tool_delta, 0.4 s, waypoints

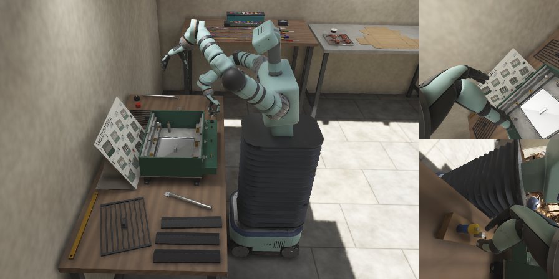R 29 1131 1791, -21 91 -37, 86 -1 -51, 12, tips 13 22 104, 13 57 105, 5 37 62. L -144 667 1439, 0 100 0, 100 0 -2, 81, tips 13 10 103, 18 -89 104, 3 -90 105. Base. Camera 1176, 1 59 81, 100 -1 0

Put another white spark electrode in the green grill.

R504500509500500500501t500501500i500499500m500500500 L499500500500500500500 B500500500
